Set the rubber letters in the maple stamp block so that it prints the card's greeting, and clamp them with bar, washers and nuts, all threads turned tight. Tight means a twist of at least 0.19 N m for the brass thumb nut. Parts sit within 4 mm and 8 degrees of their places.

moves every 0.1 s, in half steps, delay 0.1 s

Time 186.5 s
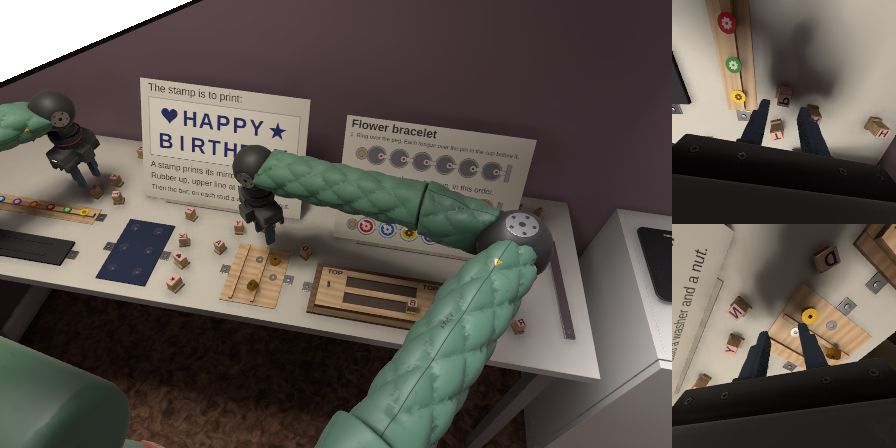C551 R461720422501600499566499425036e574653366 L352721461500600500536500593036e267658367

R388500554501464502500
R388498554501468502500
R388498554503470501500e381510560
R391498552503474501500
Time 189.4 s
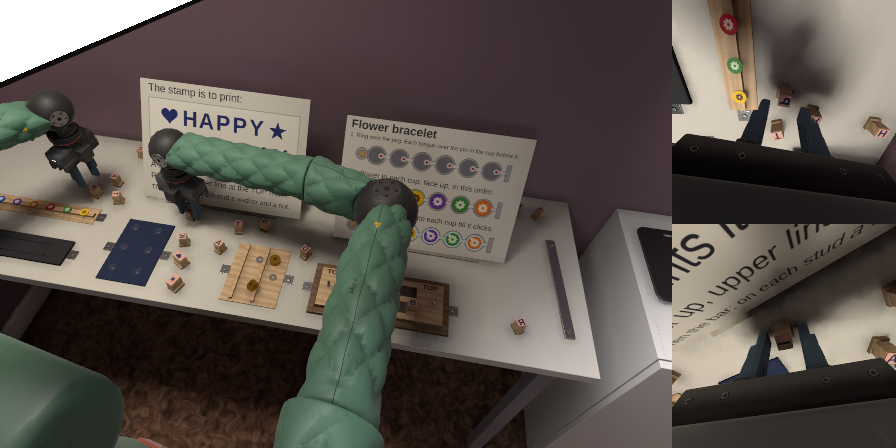C551 R417732443500600499590500456036e531663388 L352721461500600500536500593036e267657367

hold
hold
hold
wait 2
R501482497e489494504
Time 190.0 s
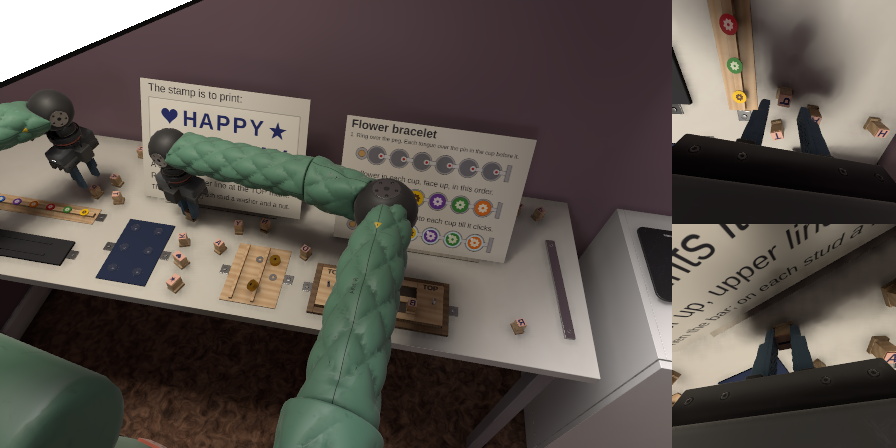C551 R417732443500600499590500456017e531663388 L352721461500600500536500593036e267657367

R501466497e491484503 Le506508511
R503444497
R507428495500498500500
R520444486500494500500
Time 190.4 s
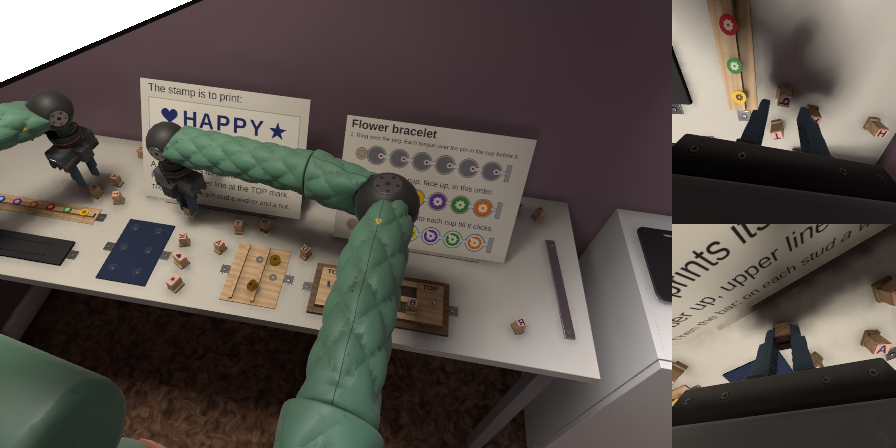C551 R418722443500600499590500457017e532657388 L352721461500600500536500593036e267658367

R539462479500488500500
R565482468500480500500e553498483
R590492454500472500500e577496472
R603496445498462501500
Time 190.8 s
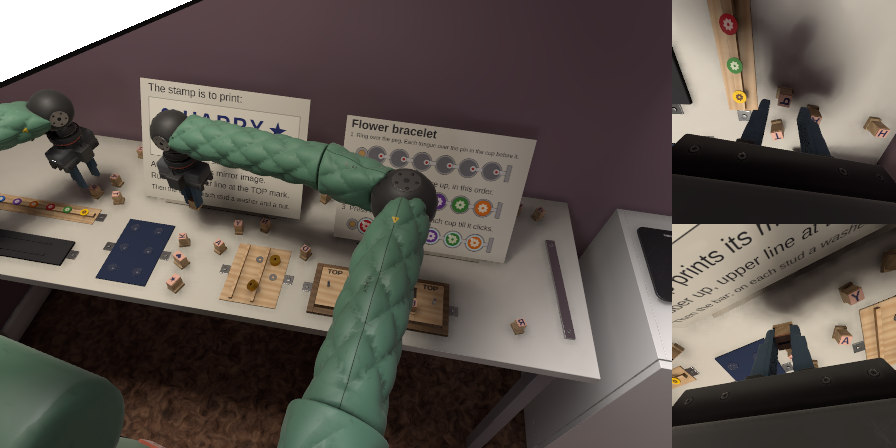C551 R428717438500600500595500467017e545654383 L352721461500600500536500593036e267657367

R613498442498454501500
R613498442499452498500e595508450
R612498440499450498500e594502442 Le506508511
R612498440497448499500e593500439
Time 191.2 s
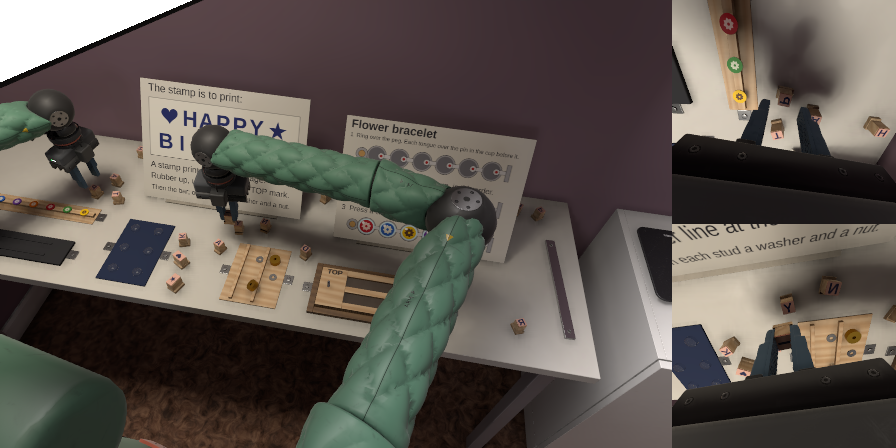C551 R452717426500600500600500501017e569653370 L352721461500600500536500593036e267657367

R615502441497448499500
R614494444500450500500
R614500439500448500500
R610496441498450501500e582504415
